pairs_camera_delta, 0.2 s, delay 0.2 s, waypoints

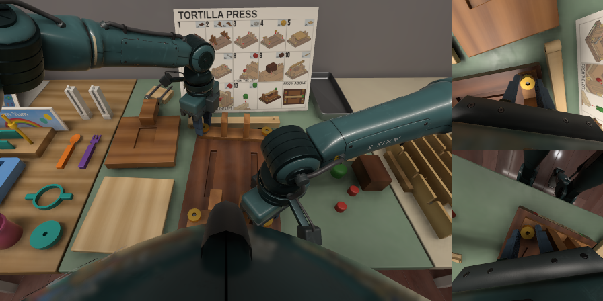R 81 137 450, 0 63 78, -83 44 -36, 32. L -63 -68 621, -1 63 77, 48 -68 56, 32. Base. Head 0 51. Camera 503, 0 -63 -78

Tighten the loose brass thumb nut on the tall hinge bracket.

R: position x=+0 y=+0 z=+1 rotation rx=+0.1 ry=-3.0 rz=-3.7 grip=-32 | L: position x=+0 y=+0 z=+0 rotation rx=+0.4 ry=-3.4 rz=-4.1 grip=-32 | base forward=+0 left=+0 turn_left=+0.0 | head pan=+0.1 tilt=-0.2
